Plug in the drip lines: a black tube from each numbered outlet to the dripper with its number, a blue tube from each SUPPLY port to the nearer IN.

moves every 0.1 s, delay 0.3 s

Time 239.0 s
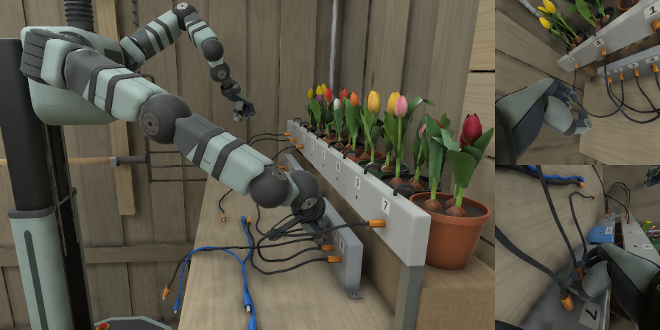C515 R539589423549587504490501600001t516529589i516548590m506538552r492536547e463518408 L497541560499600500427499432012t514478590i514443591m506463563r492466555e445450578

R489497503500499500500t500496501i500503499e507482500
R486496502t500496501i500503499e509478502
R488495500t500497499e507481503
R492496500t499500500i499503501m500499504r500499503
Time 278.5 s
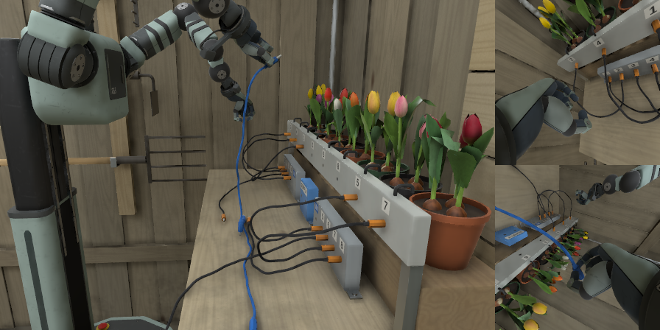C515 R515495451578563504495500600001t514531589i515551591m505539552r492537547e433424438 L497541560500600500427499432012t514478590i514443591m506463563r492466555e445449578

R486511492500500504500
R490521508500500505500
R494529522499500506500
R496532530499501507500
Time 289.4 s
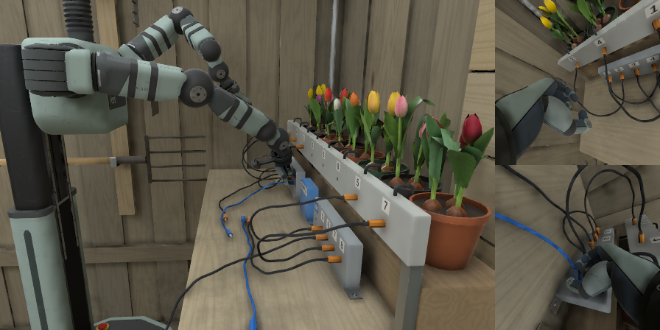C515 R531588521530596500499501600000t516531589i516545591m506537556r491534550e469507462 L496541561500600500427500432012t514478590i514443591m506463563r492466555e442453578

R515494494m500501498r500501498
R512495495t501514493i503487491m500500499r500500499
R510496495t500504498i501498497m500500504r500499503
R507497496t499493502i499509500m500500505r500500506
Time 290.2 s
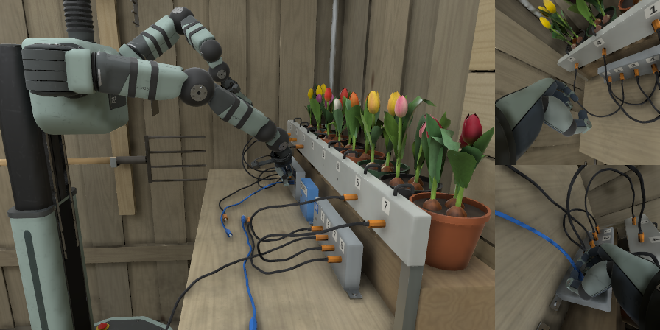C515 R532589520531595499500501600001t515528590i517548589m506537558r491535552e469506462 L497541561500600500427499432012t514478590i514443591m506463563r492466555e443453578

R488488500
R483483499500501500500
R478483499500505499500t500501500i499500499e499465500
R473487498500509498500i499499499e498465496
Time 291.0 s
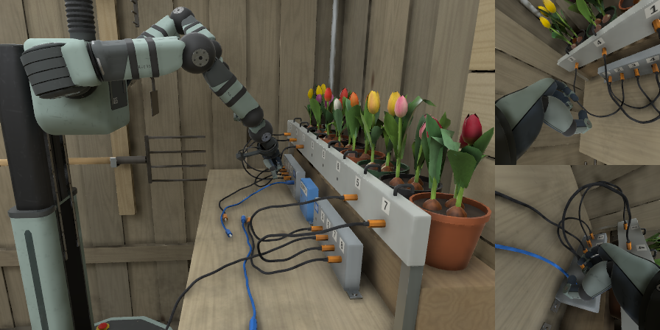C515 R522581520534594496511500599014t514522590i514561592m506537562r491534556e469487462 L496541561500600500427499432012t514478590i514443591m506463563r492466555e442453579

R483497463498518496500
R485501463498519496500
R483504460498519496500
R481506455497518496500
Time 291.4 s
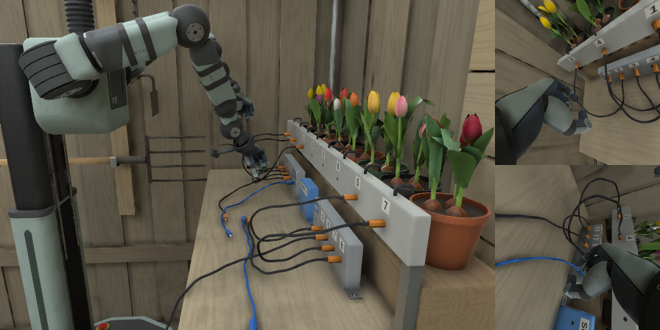C515 R510577509537592485537500593012t514523590i514557592m506537562r491534556e467473458 L496541561500600500427499432012t514478590i514443591m506463563r492466555e442452578

R481506454497518496500
R482506456497518497500
R482506456497518497500
R482507455497519497500
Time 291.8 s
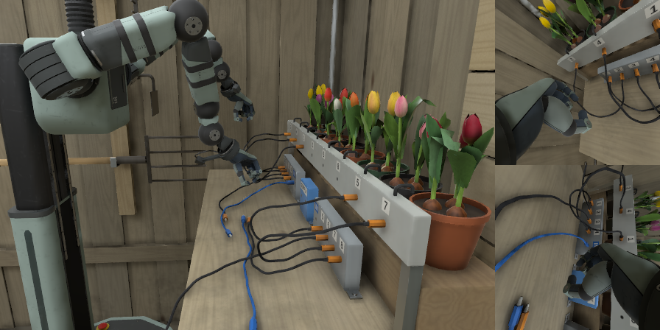C515 R503579491537589472560500580012t514523590i514557592m506537562r491534556e466470457 L496541561499600500427499432012t514478590i514443591m506463563r492466555e442452578

R482509455496519497500e506522504
R483510456496519498500e507527501
R486512463496518498500e505528506
R489514470496517497500
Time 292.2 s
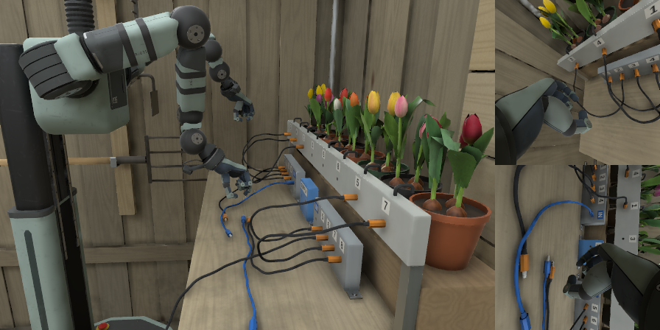C515 R495582472531586459579500561012t514523590i514557592m506537562r491534556e467473458 L496541561500600500427499432012t514478590i514443591m506463563r492466555e442452578

R492514478497514498500
R494512484497510499500
R496507491498506499500
R497502496
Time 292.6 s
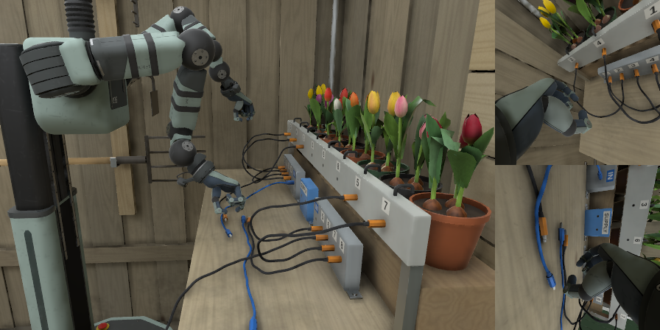C515 R489587457522582448592500539012t514522590i514557592m506537562r491534556e469485461 L497541561500600500427499432012t514478590i514443591m506463563r492466555e442452578

R498500498
hold
hold
hold
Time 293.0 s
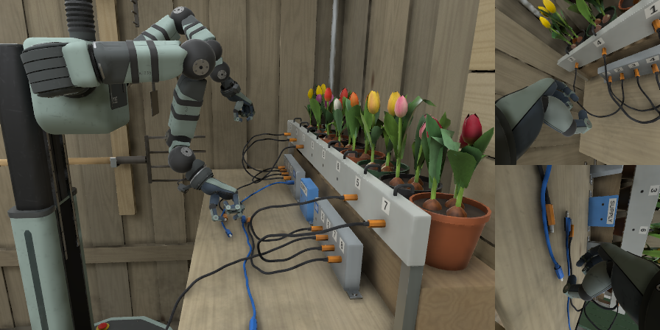C515 R488590454519581444595500532012t514522590i514557592m506537562r491534556e469490463 L496541561500600500427499432012t514478590i514443591m506463563r492466555e442452578

hold
hold
R499500500
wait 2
R499500499
hold
R499501499
R500509497501502500500
R500517495501504501500
R499519496
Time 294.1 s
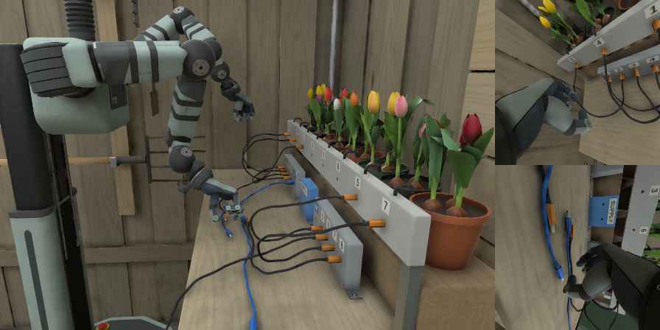C515 R488590454519581444595500532012t514522590i514557592m506537562r491534556e469490463 L496541561500600500427499432012t514478590i514443591m506463563r492466555e442452578

R499516498500501500500i500498500
R499510499t501503500i501495500
R499505500i501495500
Rt500504500i501495500
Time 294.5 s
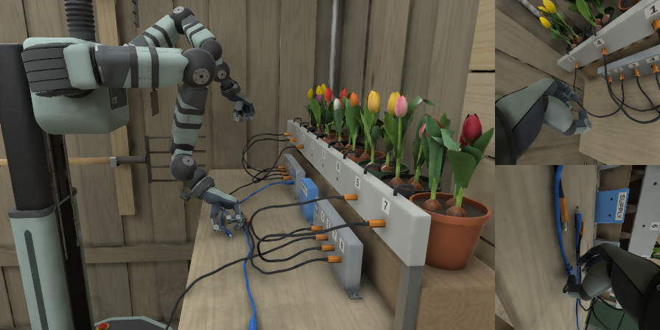C515 R488597452516581444596501529012t514523590i514557592m506537562r491534556e470495462 L497541561499600500427499432012t514478590i514443591m506463563r492466555e442452578

Ri501495500
Ri501495500
Rt500502500i500495500
Rt500500499i500498499
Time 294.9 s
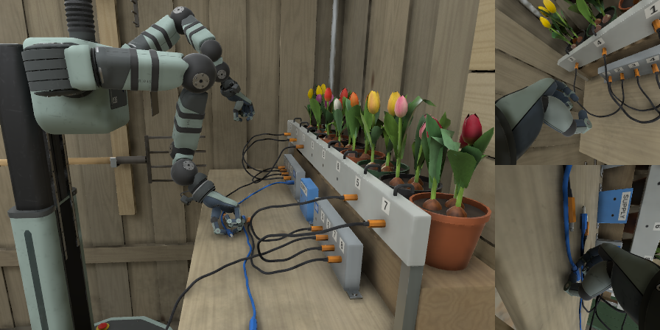C515 R488598453517581444596500529006t515526590i515552592m506537562r491534556e470498463 L496541561500600500427499432012t514478590i514443591m506463563r492466555e442452578

Rt501504497i501495497m500500498r500500498
Rt501509496i502492495m500500497
Rt501510495i502491495r500500497
R498501499t501510496i502490495m500500497
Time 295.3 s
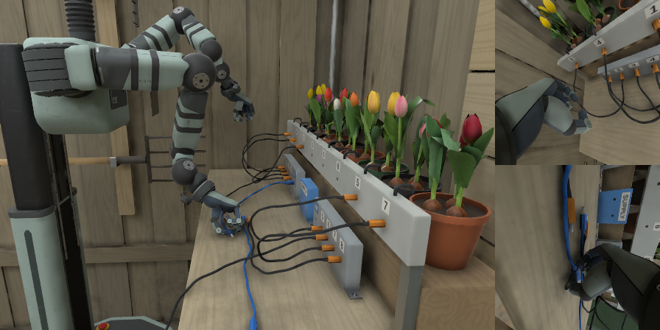C515 R488599453517581444596500529004t514526590i515549591m506537562r491534556e470498463 L496541561500600500427499432012t514478590i514443591m506463563r492466555e442452578

Rr500500498
Rm500500497r500500498
Rr500500498
hold
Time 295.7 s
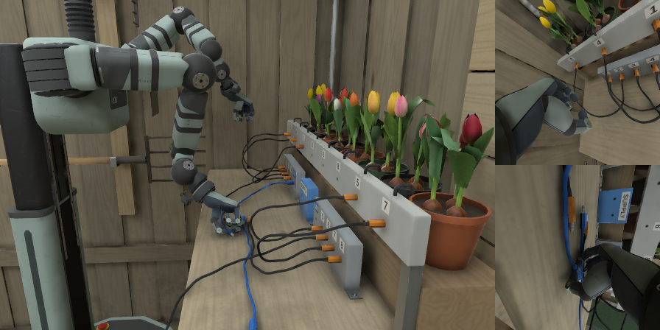C515 R489598452517581444596500529001t515528589i518548591m506537558r491534552e470498462 L496541561500600500427499432012t514478590i514443591m506463563r492466555e442452578

R497500500t503516492i499485491m500500498r500501498
R498495500t505524485i501479484
R499488498500498500500t505524484i502478482m500500498r500501498
R499481498501494500500t505521487i504479484m500501498r500501498
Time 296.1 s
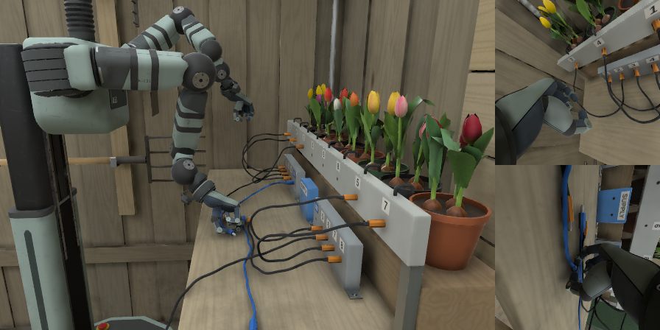C515 R489598452517581444596500529001t514528589i520547591m506537556r491534550e470497462 L496541561500600500427499432012t514478590i514443591m506463563r492466555e442452578

R499477500501489500500t504517491i503482488m500500498r500501498
R501474503501485500500t504512494i503486492m500501498r500501498
R504471507502483501500t503511495i502487493e500463479
R509468513502483501500r500501499e498455471
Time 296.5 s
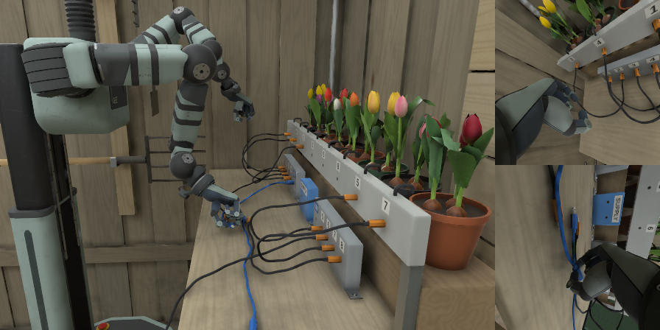C515 R489593452520582446594500534000t514530589i516548591m506537553r491535548e470493461 L497541561499600500427499432012t514478590i514443591m506463563r492466555e442452578

R513467517501482501500
R514469519501482501500
R514472520502482501500t502514493i502486490m500500501r500500501
R516474521502481502500t502516491i503483488
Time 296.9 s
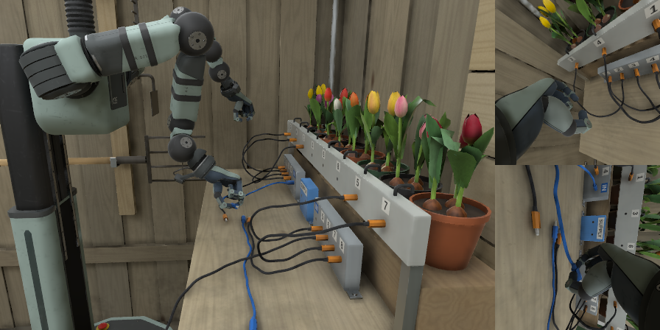C515 R493580457531583454583500556002t516529590i516548592m506538552r491536546e470477454 L496541561499600500427499432012t514478590i514443591m506463563r492466555e442453579

R517479522501481502500t502519489i503481486
R517485523501481501500t503521487i505480484
R517491523501481501500
R517497522501481502500t502518490i504482487
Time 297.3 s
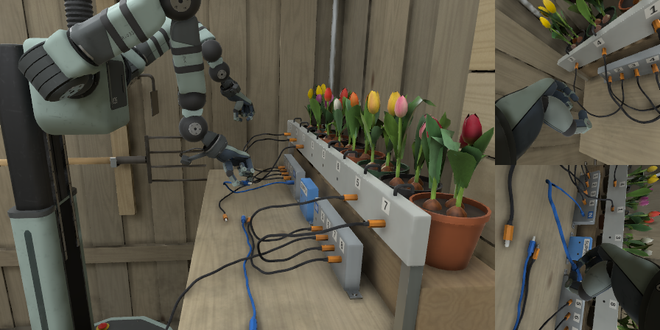C515 R500569466540585465565500576002t516529590i515547592m506538552r491537547e465461440 L496541561500600500427499432012t514478590i514443591m506463563r492466555e442453579

R518505523501482502500t501514493i503486490m500500499r500500499
R521512525501482502500t501512495i503487492
R523514525501481501500
R525514522501481501500t502514493i503486491
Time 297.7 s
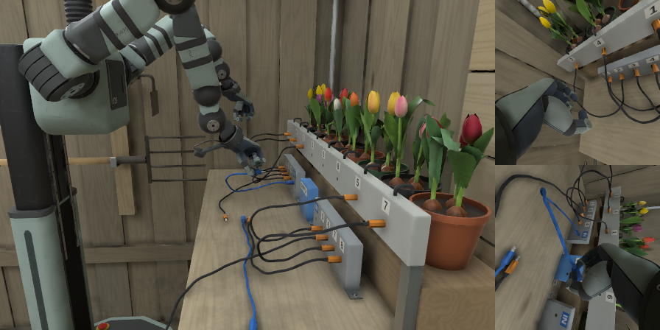C515 R508566476546586478542501591001t516529590i515547592m506538553r491537547e464459433 L496541561500600500427499432012t514478590i514443591m506463563r492466555e442453579

R525512515501482502500t502517491i504484489m500500501r500500501
R525509508500483502500t502519489i504482486
R522506503500486501500t503521487i505480484
R518504500500490501500t503523484i506478481
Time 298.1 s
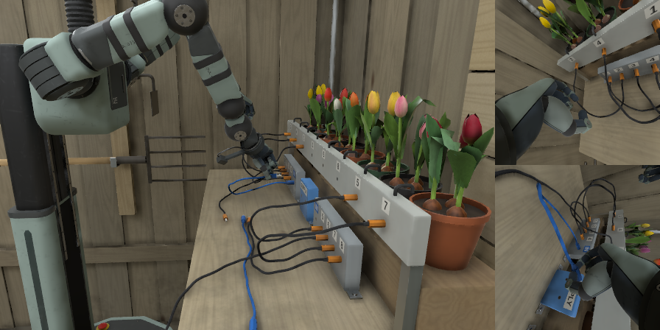C515 R519572487548588492515500599002t515528590i515547592m506538552r491537546e469468435 L497541561500600500427499432012t514478590i514443591m506463563r492466555e442452578

R511502500500494501500t504525483i506477479
R505500500501497500500t503522486i505479482r500500499
Rt502517490i504482486m500500498
Rt501513493i503485490
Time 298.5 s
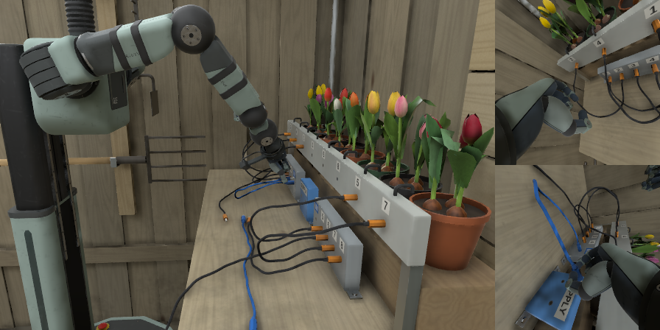C515 R528575488546589501497501600001t515529590i515547592m506538553r491537547e472477436 L497541560500600500427499432012t514478590i514443591m506463563r492466555e442452579

Rt501511495i503487492m500500499
Rm500500501
hold
R499501500
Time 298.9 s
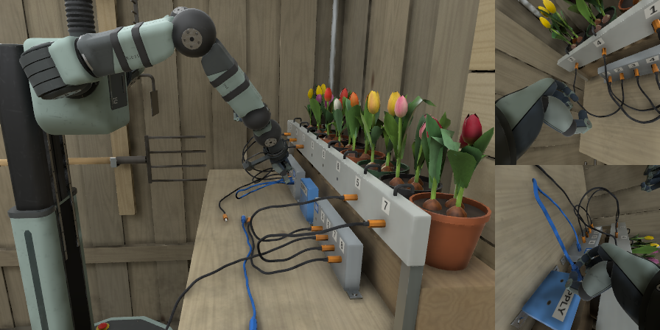C515 R529575489546589503495500600002t515529590i516547592m506538551r491537546e472479435 L496541561500600500427499432012t514478590i514443591m506463563r492466555e442452579

R500509500499499503500
R502518501499498506500
R503524502500498507500
R503525503500498507500
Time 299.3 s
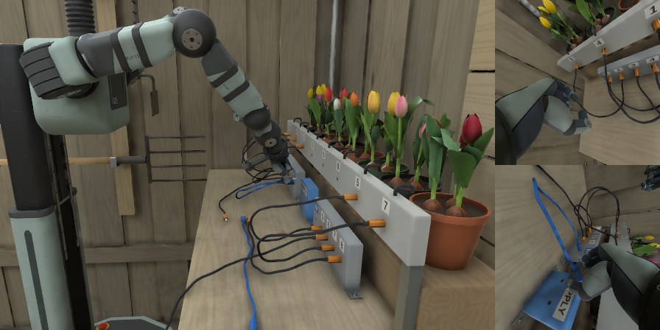C515 R529576489546589502495500600002t515528590i515547592m506538552r491537546e472479435 L496541561500600500427499432012t514478590i514443591m506463563r492466555e442452579

R504519502500498505500
R506511501500499503500
R506504500
R506500500
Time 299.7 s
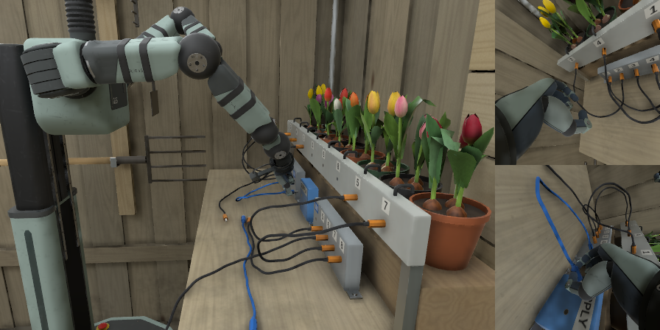C515 R530586490536593503491500600002t515528590i515547592m506538552r491537546e474489438 L497541561499600500427499432012t514478590i514443591m506463563r492466555e442452579

R507498500
R507499499
R508498498500500500500t501515492i503485489r500500501
R509497498t501518490i504483487
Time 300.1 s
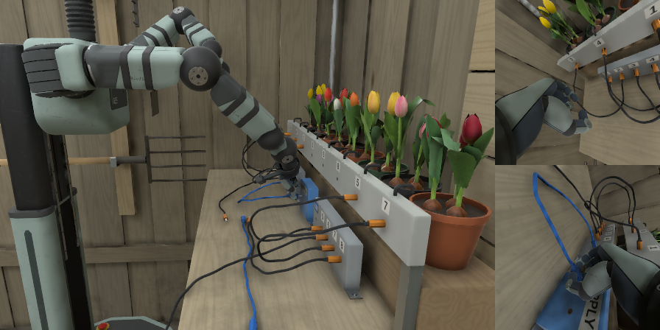C515 R533588490535594503491500600002t515528590i515547592m506538552r491537546e474496439 L496541561500600500427499432012t514478590i514443591m506463563r492466555e442452579

Rt502520489i505481485
R506498498t502522487i505479483
R506498498t503524484i506477480
Rt503525484i506477479
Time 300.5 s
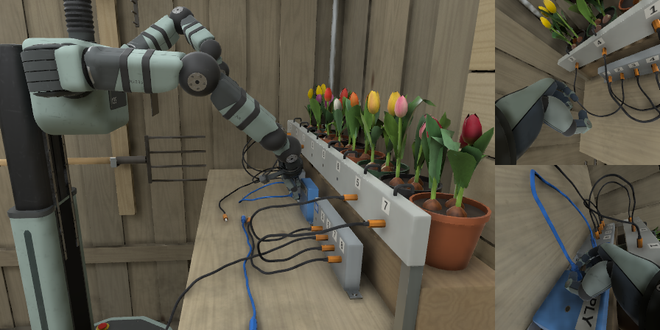C515 R535588490534594503490500599002t516528590i516547591m506538552r491536547e474499440 L496541561500600500427500432012t514478590i514443591m506463563r492466555e442452579

hold
hold
R503498499
R500499499t501519489i504481485
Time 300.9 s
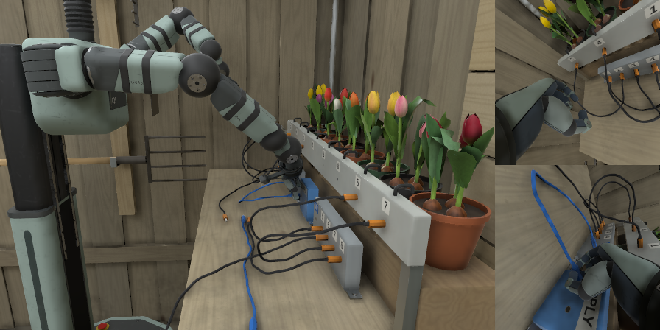C515 R535588491534594503490500599001t516529589i516547591m506538552r491536547e474499440 L496541561500600500427499432012t514478590i514443591m506463563r492466555e442453578

R499499499t500507497i501492496
Rt500499500i500499500
R500499499i500501500
R499499499
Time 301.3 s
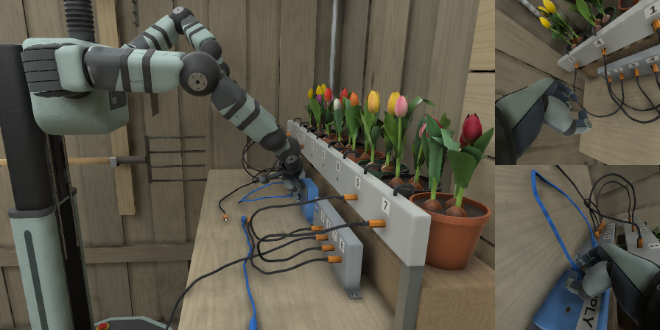C515 R535588491534594503490500600001t516529590i516547591m506538552r491536547e474498440 L497541561499600500427499432012t514478590i514443591m506463563r492466555e442453578

R492498499t500500499i500501499
R486497498t500498500i500502500
R488497498t499495500i499506499m500499503r500499502
Ri499506500m500499505r500498505
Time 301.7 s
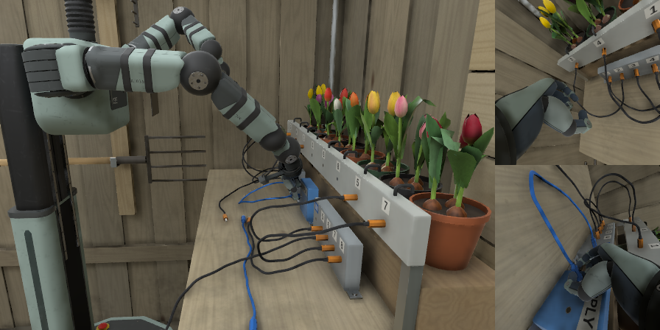C515 R534589491535594503491500600004t516527590i515550592m506538552r491537547e474498440 L497541561500600500427499432012t514478590i514443591m506463563r492466555e442452579

Rt499498501i500504500m500500505r500498506
R499500500t499501500i500501500m500500505r500499505
Rt499501500i500498500m500499506r500499504
R499500500t500504500i500495500
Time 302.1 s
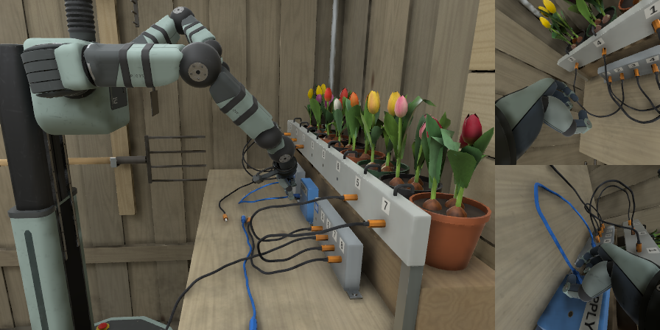C515 R531588490535594503491500600011t515522590i514555591m506537556r491535550e474494439 L496541561500600500427499432012t514478590i514443591m506463563r492466555e442452579

R499501500t500505500
Ri500495500
R498500500i501495500
R499499500i501495500
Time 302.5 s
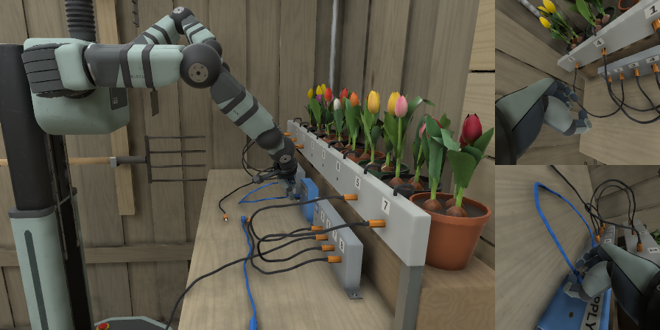C515 R531588490534594503491500600007t515525590i515553592m506536562r491534555e474494439 L497541561499600500427499432012t514478590i514443591m506463563r492466555e442452579

Rt500502500i501495500
R500499499t500503501i500495500
R501499499t500499500i500499500
R502498499t501508496i502492495m500500499r500500499
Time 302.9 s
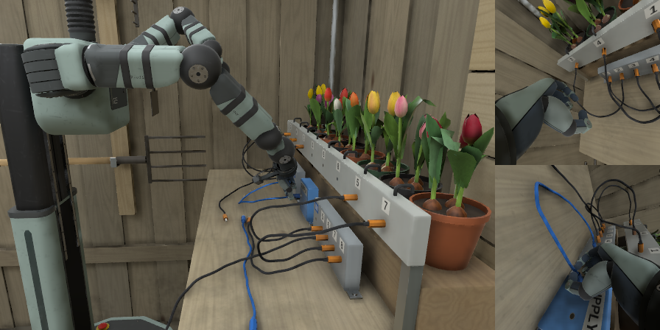C515 R531589491534594503491500600001t515528590i516547592m506536562r491533555e474495439 L496541561500600500427499432012t514478590i514443591m506463563r492466555e442452579

R503497499t501515492i503486490m500500497r500500497
R505496498t502519488i502482486
R507496498t501518489i500484488m500500497r500500498
R509496499i503484488m500500497r500500498
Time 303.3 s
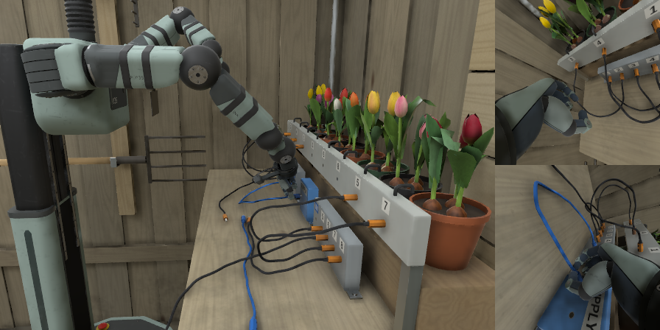C515 R532588491534594503491500600000t516529590i519544592m506536562r491534555e474495439 L496541561500600500427499432012t514478590i514443591m506463563r492466555e442452579

R512496499r500500498
R514496499m500500497r500500498
R517495498r500500498
R519494497
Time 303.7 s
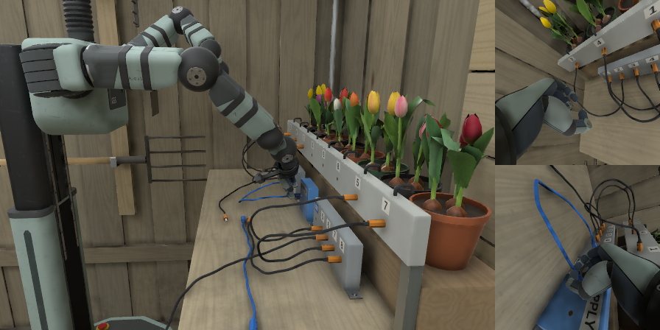C515 R532588490533594503490500600000t516530589i516544591m506536558r491534552e474496439 L496541560500600500427500432012t514478590i514443591m506463563r492466555e442453578

R518495497m500500498r500501498
R517493496
hold
Rm500501499r500501499
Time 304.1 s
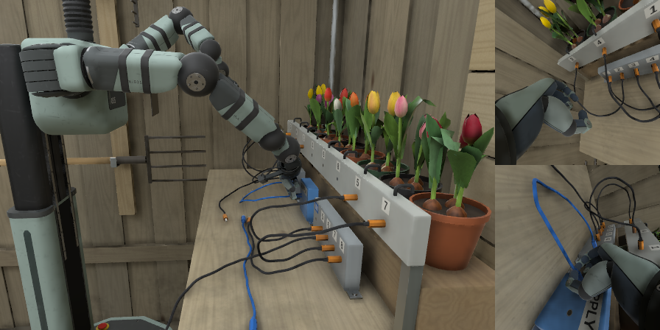C515 R533589491532595503489500599000t516530589i516544590m506536555r491534549e474499440 L496541561500600500427500432012t514478590i514443591m506463563r492466555e442453578

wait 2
R515493496t500512494i502490493m500500502r500500501
R512494497t499501499i500503499m500500505r500499504
R510495498t498493502i498512501m499501506r500499507
R507496499t498490503i498513502m499500505r500499507 L501500499
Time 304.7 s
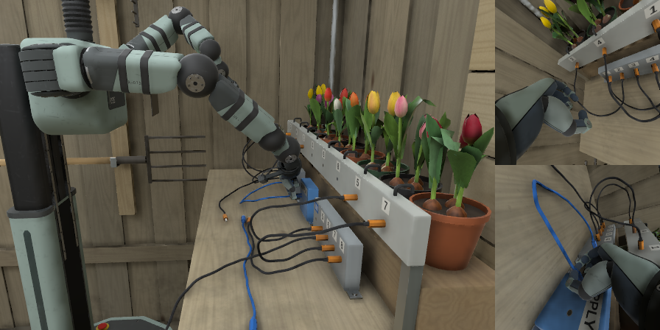C515 R533589491532595503489500599000t516530589i516544590m506537553r491535547e474500440 L496541561500600500427500432012t514478590i514443591m506463563r492466555e442453578

R504496499t497490503i497514503m500500504
R501496501t499496500i497514504m500499503
R493500501i499504501
R491497500t500501499i500498500
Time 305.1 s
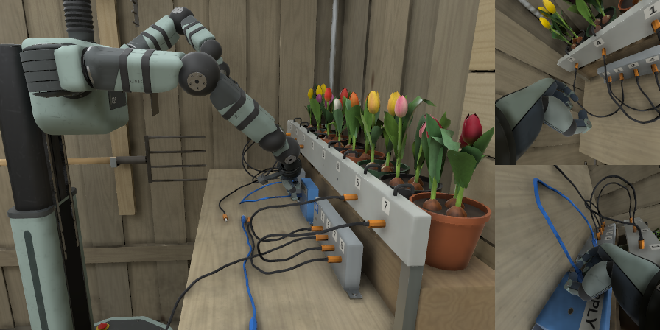C515 R534589490533594503490500600005t515525590i516548588m505538559r491534554e474498440 L497541560500600500427499432012t514478590i514443591m506463563r492466555e443453578

R488490499
R485485498e499481492
R486486498500503502500i500499500e498481494
R486490499500507504500e499485498
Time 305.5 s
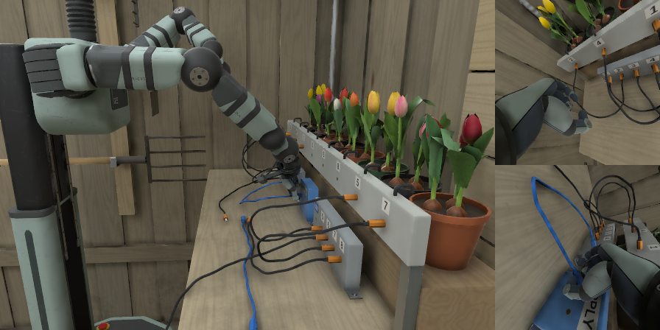C515 R533588491535594503491500600014t514521590i514559592m505537562r491534556e475495440 L497541561499600500427499432012t514478590i514443591m506463563r492466555e442452578

R486493500500512506500e498486497
R484494500500515507500e498486498
R483493499501516508500e497485498
R481494498501517508500e497487496
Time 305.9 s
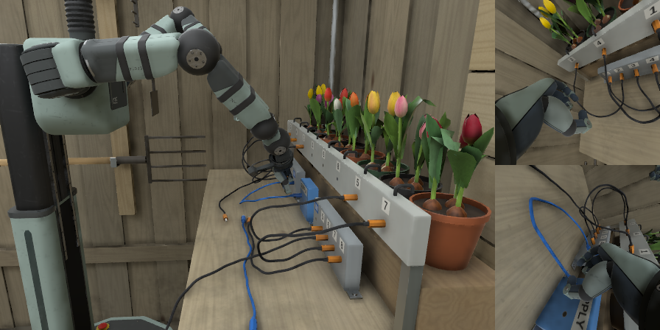C515 R528583490532595501496500600013t514522590i514557592m505537562r491534556e474486437 L496541560500600500427499432012t514478590i514443591m506463563r492466555e442452579

R482494496501517508500
R484494495502517508500
R487494494503517508500
R489495492503516508500
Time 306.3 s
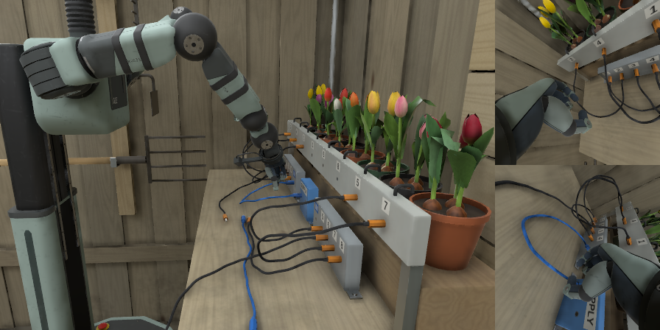C515 R520581490521598496519500598012t514522590i514557592m505537562r491534556e472480436 L497541561499600500427499432012t514478590i514443591m506463563r492466555e442453578

R491495490504516507500
R491495487504517507500
R492496485505517507500
R492497485505516506500
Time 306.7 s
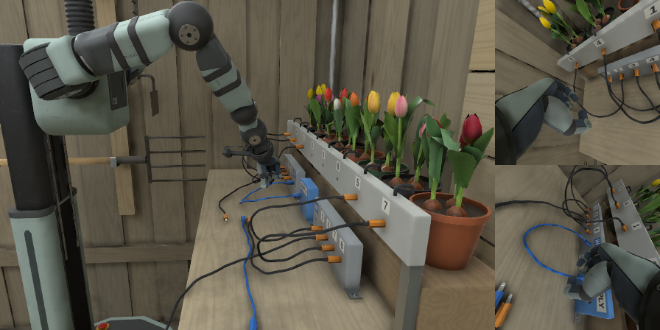C515 R515578487508600496543500590012t514522590i514557592m505537562r491534556e471475432 L497541561500600500427499432012t514478590i514443591m506463563r492466555e442453578

R491500485505516506500
R492503486506517506500
R493506487506517506500
R493509487506516505500
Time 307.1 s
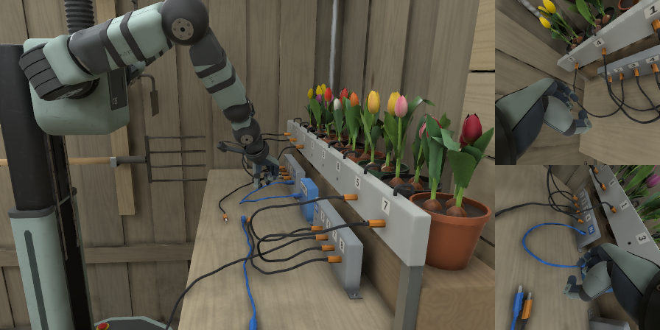C515 R511577482498600502564500577012t514522590i514557592m505537562r491534556e470473425 L497541560500600500427499432012t514478590i514443591m506463563r492466555e442453578

R492511487507516504500
R493511488507517504500
R493511488507517504500
R493511488508517503500e498517482
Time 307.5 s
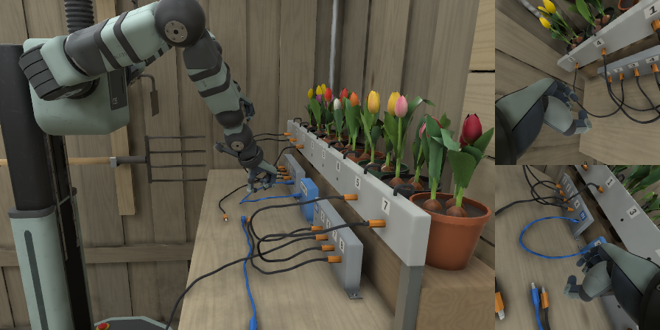C515 R508580477491599512581500558012t514522590i514557592m505537562r491534556e469476418 L497541560500600500427499432012t514478590i514443591m506463563r492466555e442453578

R491512487508517503500e497518481
R492511487508516502500e497518484
R492510487507515502500e496516484
R493509488507515501500e496515486
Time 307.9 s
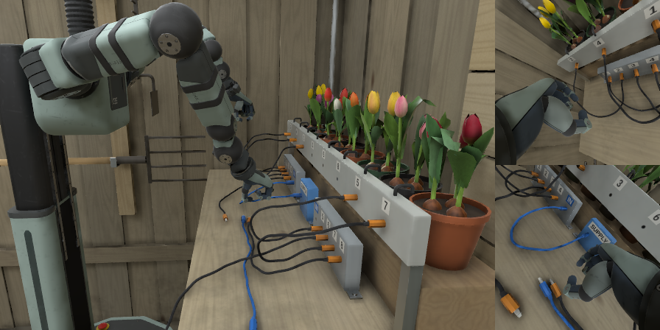C515 R505585472490596525593500536012t514522590i514557592m505537562r491534556e468481411 L497541560500600500427499432012t514478590i514443591m506463563r492466555e442453578

R494507492506512501500e497513491
R495505495504507500500
R497502497502503500500
hold
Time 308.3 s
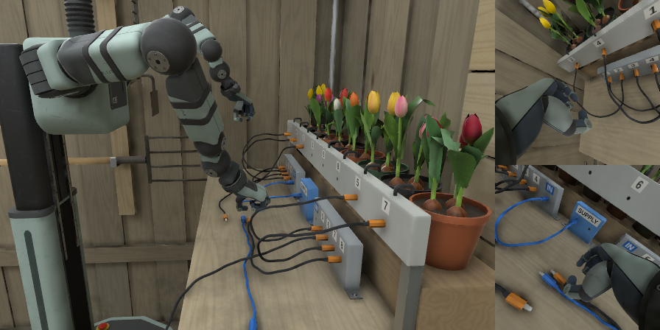C515 R502589467495593537599500513012t514522590i514557592m505537562r491534556e466488404 L497541560500600500427499432012t514478590i514443591m506463563r492466555e442452578

hold
hold
R499507504500504500500t501502500i501497500
R498514506500508500500i501497499r500500499
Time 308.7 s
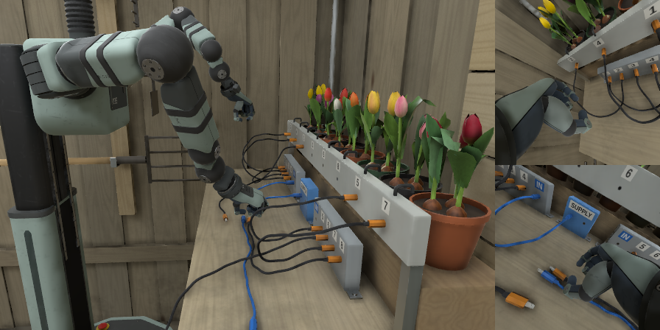C515 R501591465497591541600500506012t514522590i514557592m505537562r491534556e466490402 L497541560500600500427499432012t514478590i514443591m506463563r492466555e442453578

R498516506499508500500t501500500i500499500
R500514505499506499500t500501500i500499500
R502510503t500505498i500495498m500500498r500500499
R504506500t500501500i500499500m500500501r500500501
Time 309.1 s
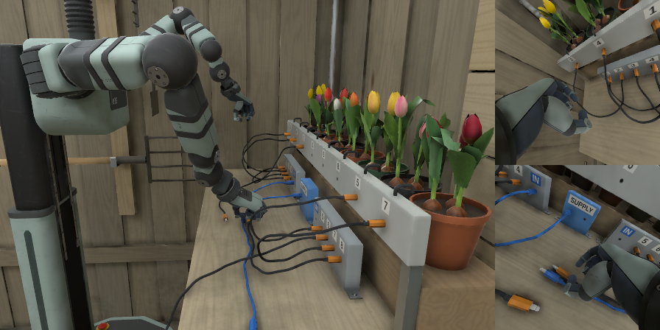C515 R501595467500591541600501499010t514523590i515555591m505537562r491534555e467493404 L497541560500600500427499432012t514478590i514443591m506463563r492466555e442453578

R506503499501501500500m500500501
R507501499
R506502500500500500500t500499501
R503505500i500499500
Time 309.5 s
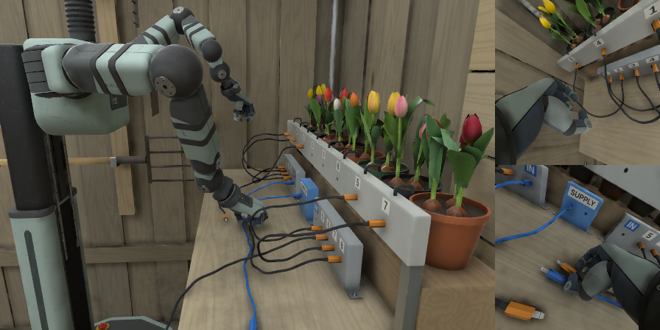C515 R502599468502592540600500495007t515525590i515553591m505536562r491534555e469497408 L497541560500600500427499432012t514478590i514443591m506463563r492466555e442453578

R500505500i501495500
Ri500495500
R498503500i500495500
R497503500i500495500
